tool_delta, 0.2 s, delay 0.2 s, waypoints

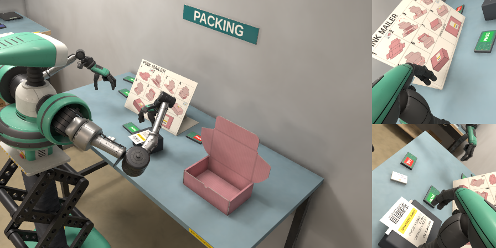R -128 918 1407, -5 100 7, -66 -8 74, 78, tips 15 0 125, 23 93 126, 6 93 126, -10 40 66, -22 39 60. L -401 920 1770, 9 100 -1, -100 9 -1, 78, tips 15 0 125, 24 -93 126, 6 -93 125, -10 -40 66, -22 -39 60. Base. Camera 1911, 3 54 84, 100 -6 0

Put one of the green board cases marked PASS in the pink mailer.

R500499500500500500499t500500500i500500500m500500500r500500500l500500500 L500499499500500502500t500500500i500500500m500500500r500500500l500500500 B500545501
